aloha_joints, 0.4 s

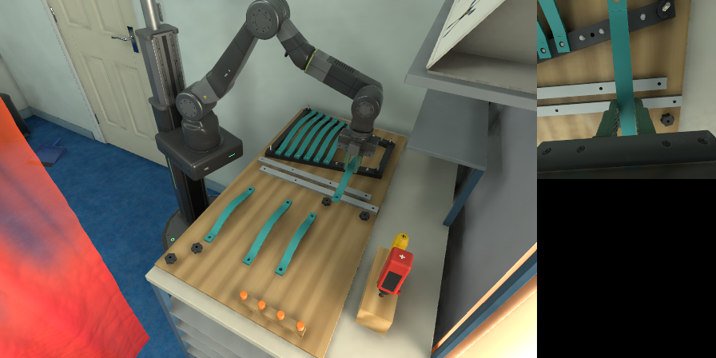R joints -23 48 61 0 70 96, 648 183 114, 0 0 -100, 95 30 0, 21. Torso joints 484. Base. Camera 1010 -538 745, -53 52 -67, 69 72 1
[-0.408, 0.846, 1.068, -0.001, 1.230, 1.671, 0.19, 0.484, 0.000, 0.000, 0.000]

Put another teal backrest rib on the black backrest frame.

[-0.577, 0.798, 1.157, 0.010, 1.183, 1.837, 0.00, 0.484, 0.000, 0.000, 0.000]
